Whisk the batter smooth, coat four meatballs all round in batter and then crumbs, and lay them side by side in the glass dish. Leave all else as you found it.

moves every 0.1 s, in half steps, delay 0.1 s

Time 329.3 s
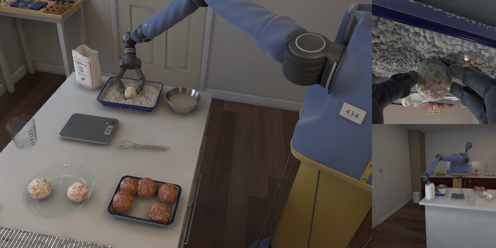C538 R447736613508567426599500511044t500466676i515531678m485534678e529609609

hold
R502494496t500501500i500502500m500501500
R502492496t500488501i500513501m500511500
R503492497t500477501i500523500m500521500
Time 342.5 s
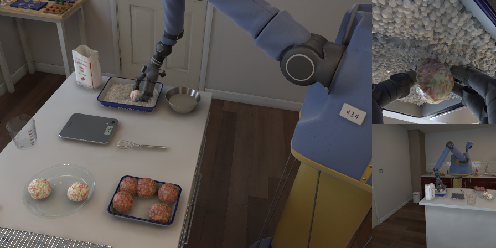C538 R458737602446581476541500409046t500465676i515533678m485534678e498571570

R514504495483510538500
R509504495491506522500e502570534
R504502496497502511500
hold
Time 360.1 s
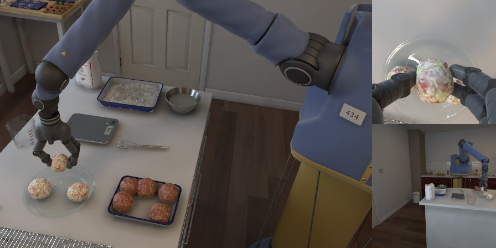C538 R405716466500600500599500511044t500466676i515532678m485533678e478565523

hold
hold
hold
hold
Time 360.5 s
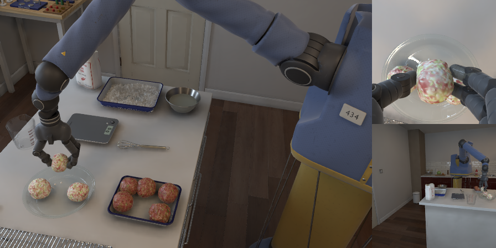C538 R405716466500600500599500511044t500466676i515532678m485533678e478565523

hold
hold
hold
hold
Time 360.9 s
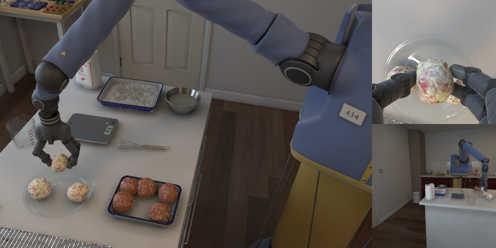C538 R405716466500600500599500511044t500466676i515532678m485533678e478565523

hold
hold
hold
hold
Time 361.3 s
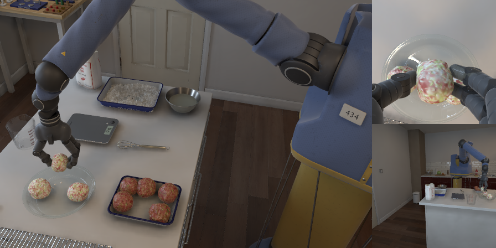C538 R405716466500600500599500511044t500466676i515532678m485533678e478565523

hold
hold
R503506500
R503520500
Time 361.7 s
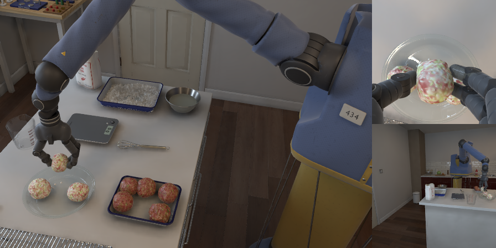C538 R405717466500600500599500511044t500466676i515532678m485533678e478565523

R501538501
R501552501
R501556504
R501552501
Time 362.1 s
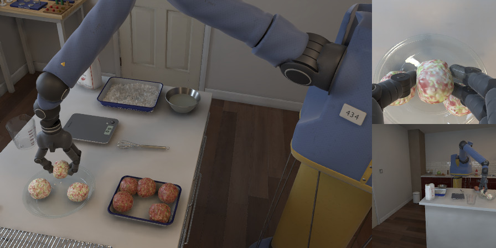C538 R404728466500600500599500511044t500466676i515532678m485533678e475572520

R503538500
R504526502
R503514500
R504508502
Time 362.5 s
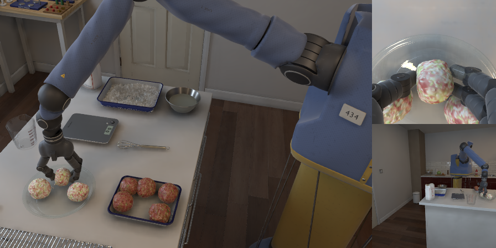C538 R404736466500600500599500511044t500466676i515532678m485533678e473576519

R503502500
hold
hold
hold
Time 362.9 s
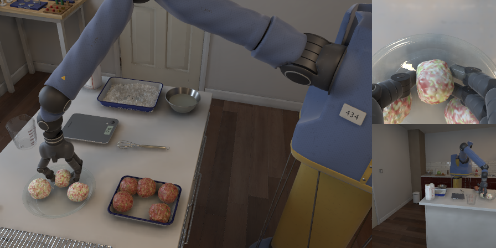C538 R404736466500600500599500511044t500466676i515532678m485533678e473577519

hold
Rt500503500i500498500m500498500
R504494502t500497500i500504500m500503500
Rt500491500i500510500m500509500
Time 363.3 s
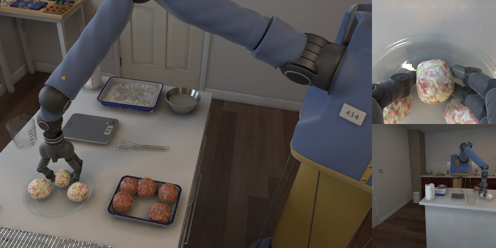C538 R404736466500600500599500511046t500465677i515533678m485534678e473577519

Rt500489500i500512500m500511500
R503494500t500490500i500510500m500510500
R503492500t500495500i500505500m500505500
R503486500
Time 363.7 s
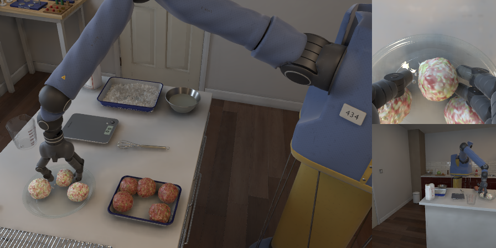C538 R404736466500600500599500511068t500454677i515544678m485544678e473577519

R504478502
R503456500
R503440500
R503440500
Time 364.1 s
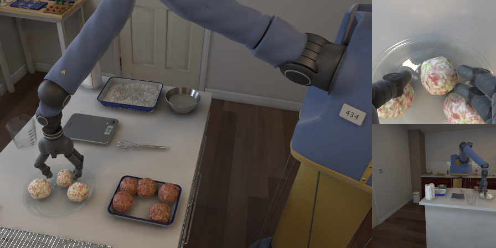C538 R404728466499600500599501511068t500454677i515544678m485545678e475572521

R504454502
R503474500
R503490500
hold
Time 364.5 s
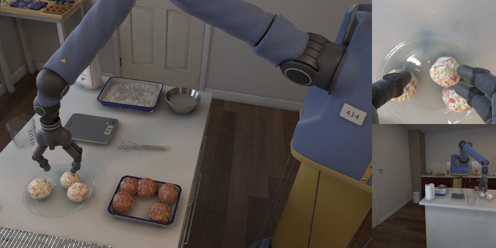C538 R404722466500600500599500511068t500454677i515544678m485545678e476569522

hold
hold
hold
hold
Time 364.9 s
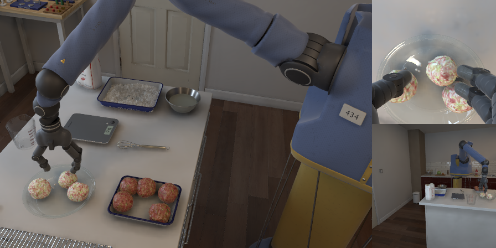C538 R404722466500600500599500511068t500454677i515544678m485545678e476569522

hold
hold
R517496495500502500500t500495500i500505500m500505500
R537494487500504500500
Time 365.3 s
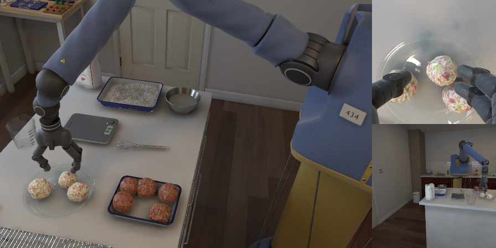C538 R405722465500600500599500510070t500453677i515545678m485545678e476569522

R565492475500506500500
R591492462500508500500
R614492452500510500500
R628492447501510499500e505492506
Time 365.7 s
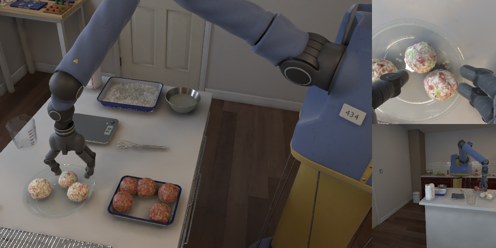C538 R423722458499600500600501505077t500449677i515549678m485549678e479566526

R632492445500512497500e503494500
R631492444499512499500e500496494
R619494452499510499500
R601494458500508497500
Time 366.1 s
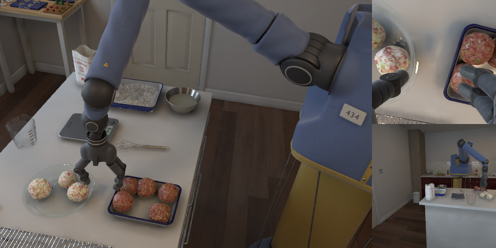C538 R449720447498600500600502496078t500449677i515549678m485549678e480563526

R573496470500506497500
R547496480
R524496491499502499500
hold
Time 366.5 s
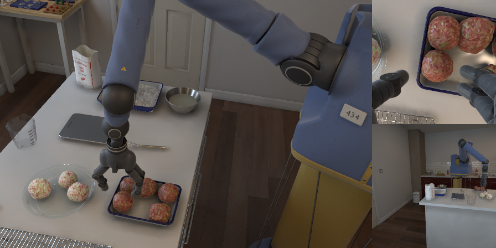C538 R460720442499600500600501493078t500449677i515549678m485549678e479563524

hold
hold
hold
hold
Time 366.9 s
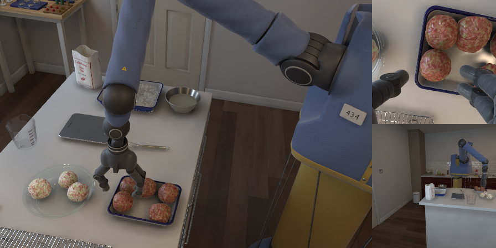C538 R460720442500600500600500493078t500449677i515549678m485549678e479563524

hold
hold
hold
hold
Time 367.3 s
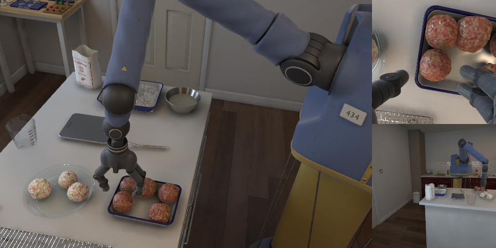C538 R460720442500600500600500493078t500449677i515549678m485549678e479563524

hold
hold
hold
hold
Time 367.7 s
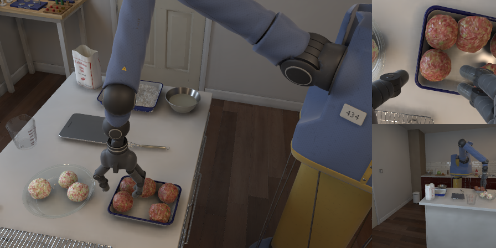C538 R460720442500600500600500493078t500449677i515549678m485549678e479563524

hold
hold
hold
hold
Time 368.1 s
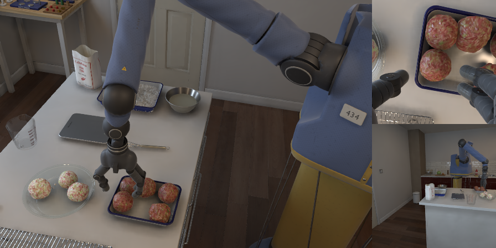C538 R460720442500600500600500493078t500449677i515549678m485549678e479563524

hold
hold
hold
hold
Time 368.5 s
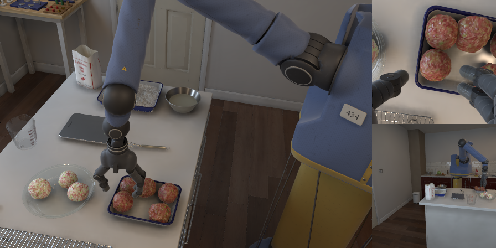C538 R460720442500600500600500493078t500449677i515549678m485549678e479563524

hold
hold
hold
hold
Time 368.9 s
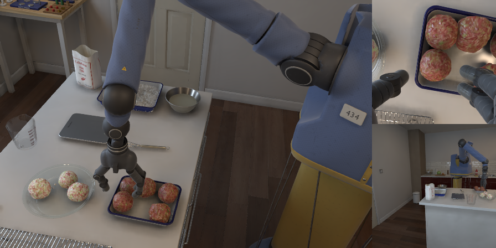C538 R460720442500600500600500493078t500449677i515549678m485549678e479563524

hold
hold
hold
hold
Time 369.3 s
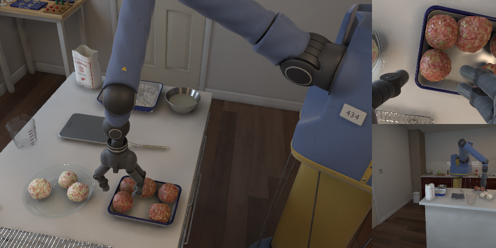C538 R460720442500600500600500493078t500449677i515549678m485549678e479563524

hold
hold
hold
hold
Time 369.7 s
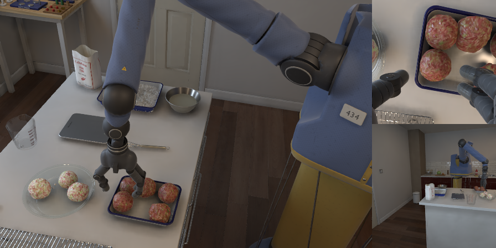C538 R460720442500600500600500493078t500449677i515549678m485549678e479563524

hold
hold
hold
hold
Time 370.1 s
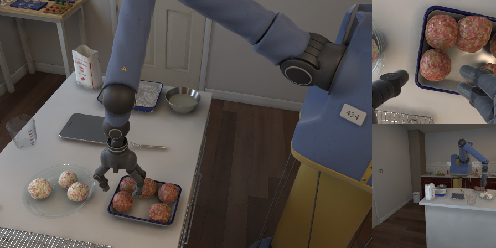C538 R460720442500600500600500493078t500449677i515549678m485549678e479563524

hold
hold
hold
hold
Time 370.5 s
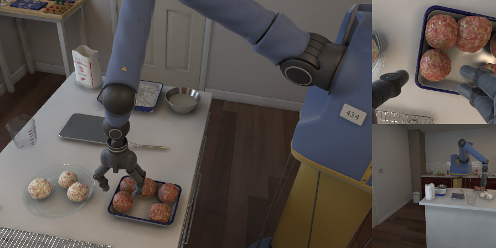C538 R460720442500600500600500493078t500449677i515549678m485549678e479563524

hold
hold
R503512503t500501500i500499500m500499500
R504528504t500503500i500498500m500498500
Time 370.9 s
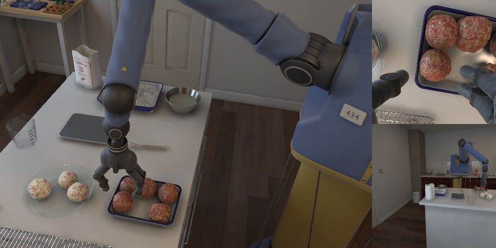C538 R460721442500600500600500493078t500449677i515549678m485549678e479564524

R504542504t500501500i500499500m500499500
R507542502
R517530501
R527510500
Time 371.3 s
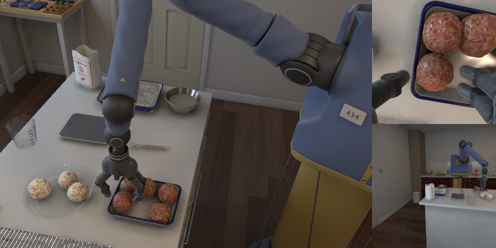C538 R462730443500600500600500493075t500451677i515548678m485548678e476569521

R534498498
R535496497
R534498498
R534498498
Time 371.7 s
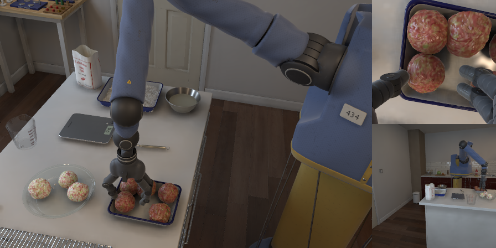C538 R468730442499600500600501493076t500450677i515548678m485548678e476569521

R527498500t500501500
R521498499
hold
hold
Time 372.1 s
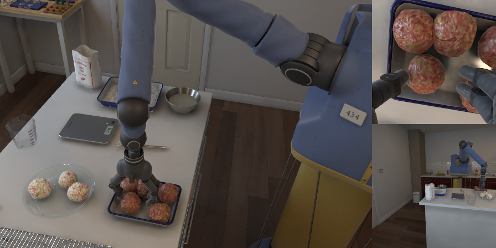C538 R472730442499600500600501493076t500450677i515548678m485548678e476569521

hold
hold
Rt500502500
hold
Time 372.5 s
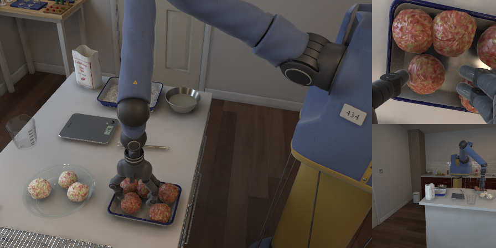C538 R472730442500600500600500493076t500450677i515548678m485548678e476569521

R503498500499500499500
R501500501489500500500e504520540
R498502504479500501500e513524575
R497504508472500502500e521520587
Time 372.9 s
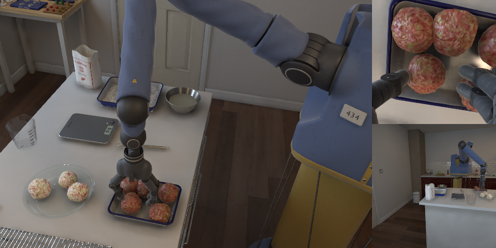C538 R472731442500600493600500493075t500451677i515548678m485548678e478571529

R497506508470500503500e523510577
R498508504470500503500e522502562
R497508503467500503500e522494548
R497512506462500503500e521490538
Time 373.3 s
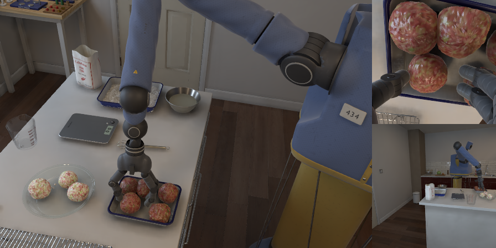C538 R470733443498596471600500493075t500451677i515548678m485548678e483570542

R495512510457500504500e520504545
R495514510457500504500e515530557
R497514508462500503500t500499500e508546553
R498510507470500503500t500499500
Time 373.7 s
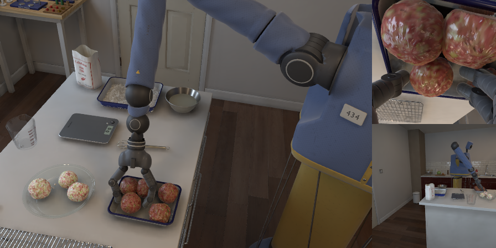C538 R469736443496583444600500493074t500451677i515548678m485548678e486573552

R500504503483500502500
hold
hold
Rt500498500
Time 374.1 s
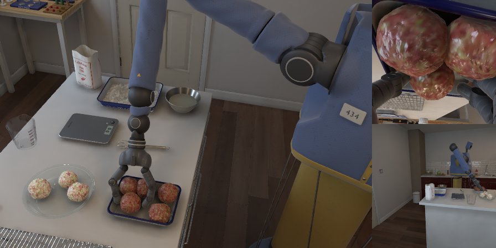C538 R469737443496579438600500493075t500451677i515548678m485548678e486576554

Rt500499500
hold
hold
hold
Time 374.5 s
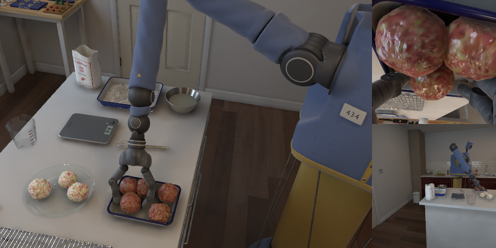C538 R469737444496579438600500493075t500451677i515548678m485548678e486576554

hold
Rt500508500i500492500m500492500
Rt500512500i500488500m500488500
Rt500512500i500488500m500488500
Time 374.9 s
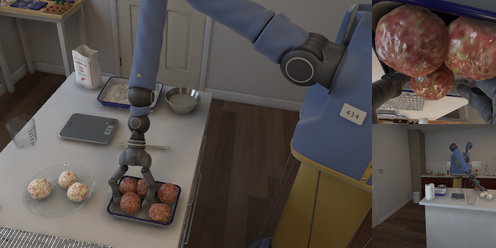C538 R469737443496579438600500493064t500456677i515543678m485543678e486576554

Rt500511500i500488500m500488500
Rt500503499i500497499m500497499
Rt500505499i500496499m500496499
R503492500t500506499i500496499m500496499
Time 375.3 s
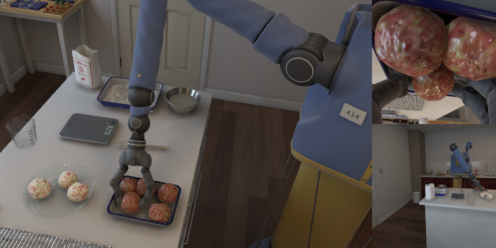C538 R469737443496579438600500493055t500460677i515537678m485538678e486576554

R503482500
R503464500
R503446500
R504434510503498500500
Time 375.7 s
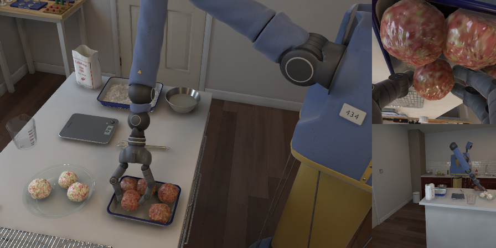C538 R469730444496579439600500493052t500462677i515536678m485537678e488569553

R509430524507498499500
R517440547510496499500e536412477
R523456572516494499500e538414473
R528472592521492499500e536420472
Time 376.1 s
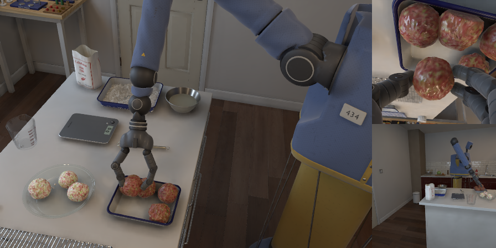C538 R472719453497583445600500496052t500463677i515536678m485537678e497550549

R531484607527490500500e534428469
R535492614528490498500e530436464
R534494616528490498500e524444461
R535494614528490501500e521452458
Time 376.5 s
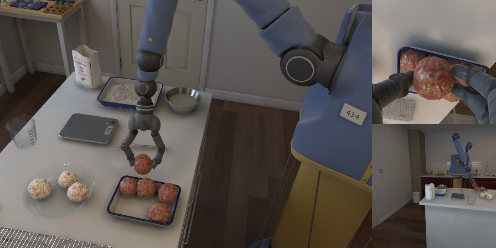C538 R478717477501592462600500502051t500463677i515536678m485537678e504534541

R535496614528490501500e516460458
R537498616528490501500m500496499e513468458
R537498616530490502500e509474459
R535498617530490502500e503480459
